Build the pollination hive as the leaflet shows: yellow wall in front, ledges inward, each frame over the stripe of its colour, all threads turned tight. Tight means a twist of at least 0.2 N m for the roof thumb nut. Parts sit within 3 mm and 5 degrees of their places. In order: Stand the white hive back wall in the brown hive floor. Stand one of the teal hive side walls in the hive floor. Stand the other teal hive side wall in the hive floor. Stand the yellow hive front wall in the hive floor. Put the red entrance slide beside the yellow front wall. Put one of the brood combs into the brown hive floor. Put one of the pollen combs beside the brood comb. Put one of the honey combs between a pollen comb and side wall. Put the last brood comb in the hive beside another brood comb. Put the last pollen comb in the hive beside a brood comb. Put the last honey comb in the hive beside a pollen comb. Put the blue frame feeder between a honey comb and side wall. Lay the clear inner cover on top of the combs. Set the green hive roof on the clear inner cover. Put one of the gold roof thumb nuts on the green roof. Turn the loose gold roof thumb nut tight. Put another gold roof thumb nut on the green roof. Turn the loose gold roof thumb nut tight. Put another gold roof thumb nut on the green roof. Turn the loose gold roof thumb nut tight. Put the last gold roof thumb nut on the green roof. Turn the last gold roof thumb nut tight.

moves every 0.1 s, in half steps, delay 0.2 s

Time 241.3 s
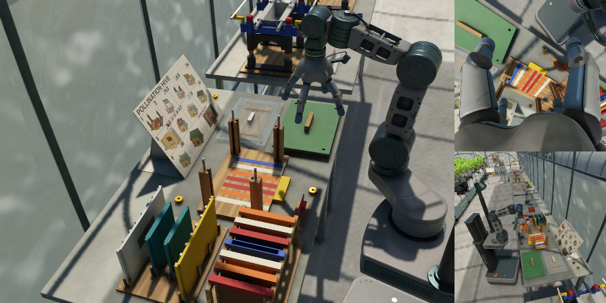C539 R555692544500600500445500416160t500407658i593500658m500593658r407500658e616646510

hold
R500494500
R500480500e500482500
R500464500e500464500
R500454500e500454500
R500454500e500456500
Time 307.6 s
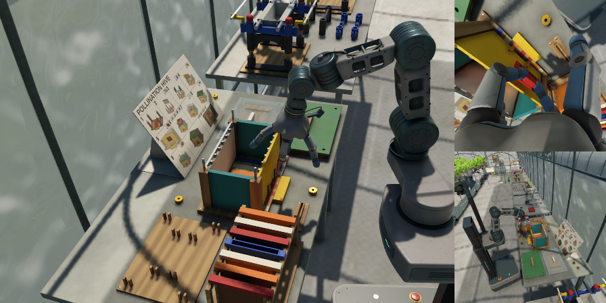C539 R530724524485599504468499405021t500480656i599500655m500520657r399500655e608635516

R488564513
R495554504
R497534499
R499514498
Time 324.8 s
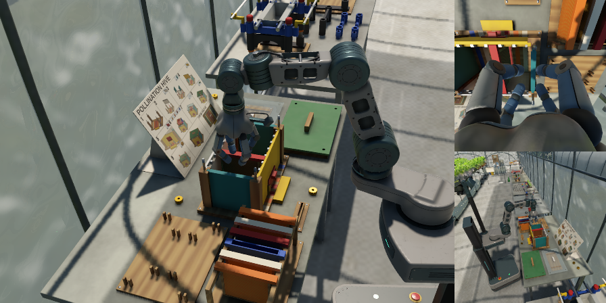C539 R496708499500600501410500456039t500471658i529500657m500529657r471500657e568637496

R503518395e495502467
R505520396
R505522396
R504522394
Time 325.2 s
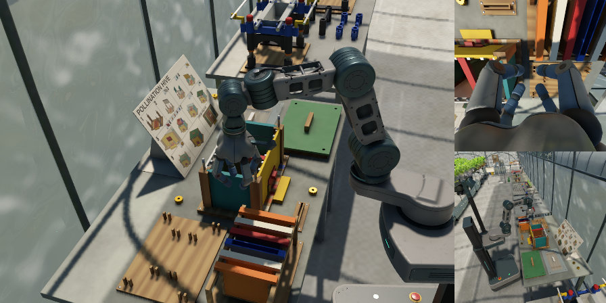C539 R497711477500600501410500456039t500471658i529500657m500529657r471500657e567637488

R503522397
R504522399
R505524396
R504524394498502501500
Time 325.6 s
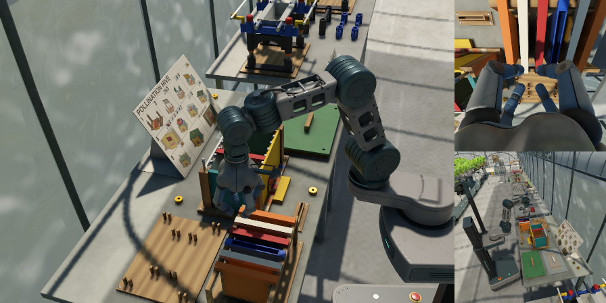C539 R498716455500600501410500456039t500471658i529500657m500529657r471500657e564638478

R503524397
R503524402
R503524408
R504522429
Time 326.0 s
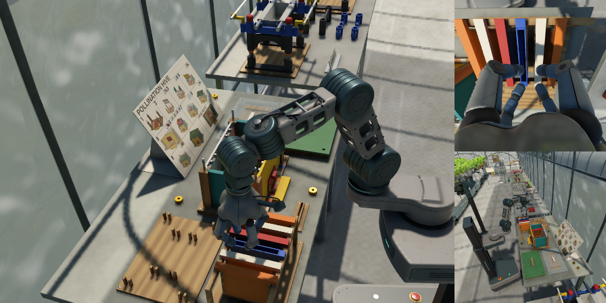C539 R499721433500600500410500457039t500471658i529500657m500529657r471500657e560640467

R503518454
R502510478
hold
R500500500
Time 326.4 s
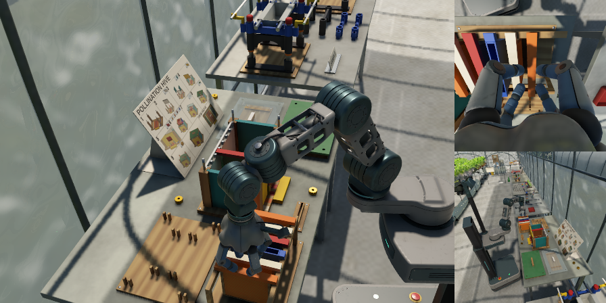C539 R499725422500600500410500457039t500471658i529500657m500529657r471500657e558642460

hold
hold
hold
R500512500
R500524500t500506500i494500500m500494500r506500500
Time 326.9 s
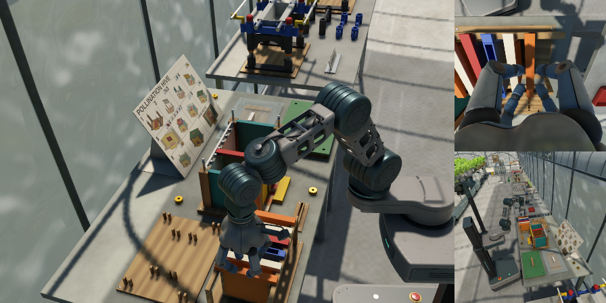C539 R499725422500600500410500457039t500471658i529500657m500529657r471500657e558642460

R500530500t500512500i488500500m500488500r512500500
R503526501t500513500i488500500m500488500r512500500
R503516501t500512500i488500500m500488500r512500500
Rt500507497i490500496m500490496r510500496
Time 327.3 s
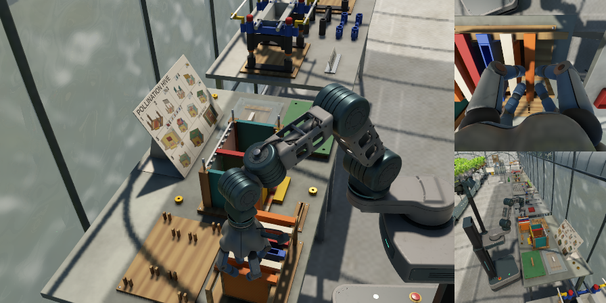C539 R499730422500600500410500457025t500479658i522500658m500522658r478500658e557643459

Rt500519489i473500484m500473484r526500484
Rt500528480i460500470m500460469r539500470
R500506500t500531479i457500466m500457466r542500467
R500492500
R500468500r542500466
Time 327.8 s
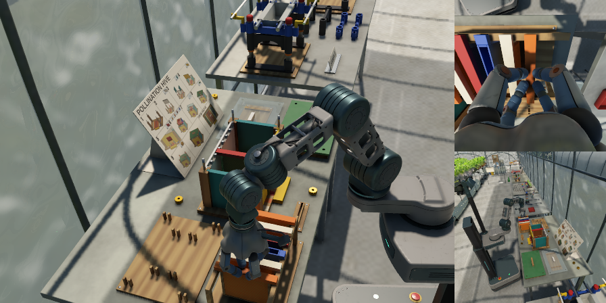C539 R499730422499600500410499457019t500482658i519500658m500520658r482500658e557643459

R500430500t500529481i459500469m500459469r540500470
R501402502t500524486i466500477m500466477r533500478
R500390504t500526484i464500474m500463474r536500475
R498390512t500528482i460500470m500460470r539500471
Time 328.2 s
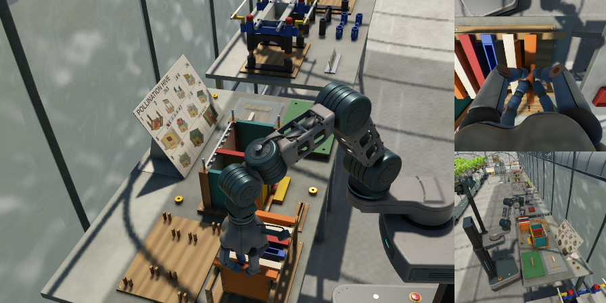C539 R499721422500600500410500457019t500482658i519500658m500520658r482500658e560641460

R497392529t500531479i457500466m500457466r542500466
R495400547
R496412569500498500500
R495428584
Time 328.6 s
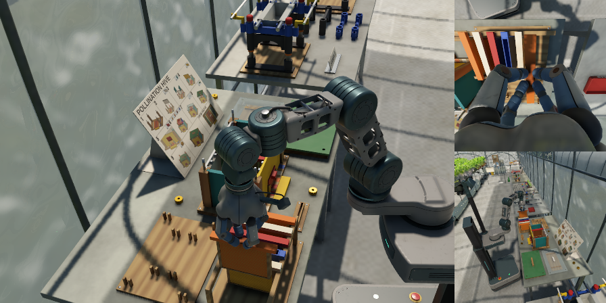C539 R499698426500600500410500457019t500482658i519500658m500520658r482500658e562639462

R494446597
R492464607
R491476611e501498556
R494484613502498499500
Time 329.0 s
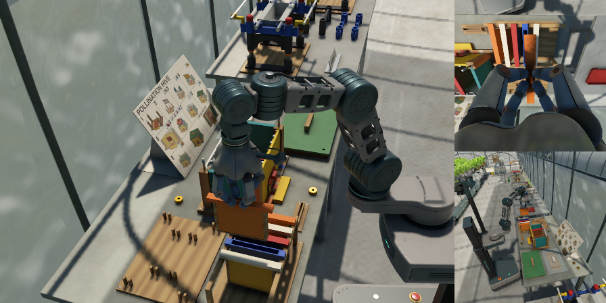C539 R498684444500600499410500456019t500482658i519500658m500520658r482500658e563638471

R494488613
R494490613
R496488612
R497488614500502500500
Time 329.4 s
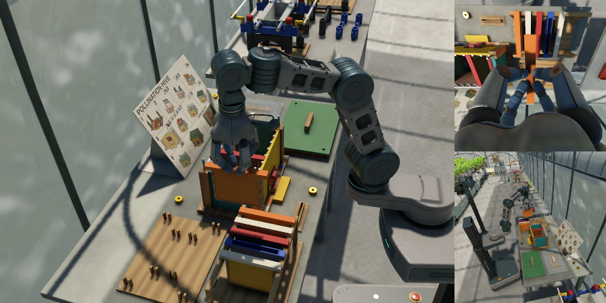C539 R496680468500600500411500455019t500482658i519500658m500520658r482500658e564637482

R497490614
R496494612
R496502612
R497514609
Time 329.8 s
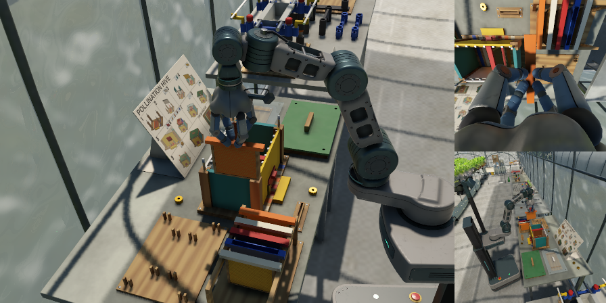C539 R496678492500600499410500455019t500482658i519500658m500520658r482500658e563638492

R498532600502502499500
R499546587
R500548558
R500540532
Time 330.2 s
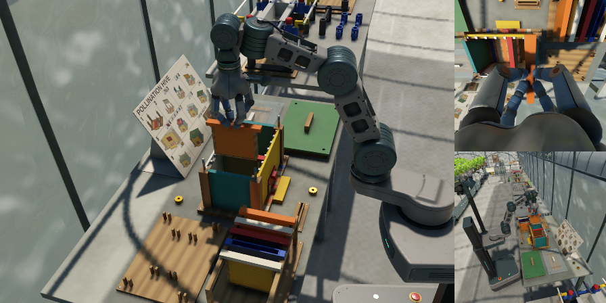C539 R495683515501600500410500456019t500482658i519500658m500520658r482500658e562640502

R500522511
hold
hold
hold
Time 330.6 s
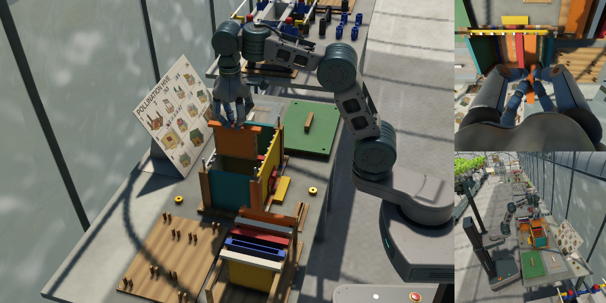C539 R495690521501600500410500456019t500482658i519500658m500520658r482500658e563640504

R500514500
R500530500
R500552500
R500570500
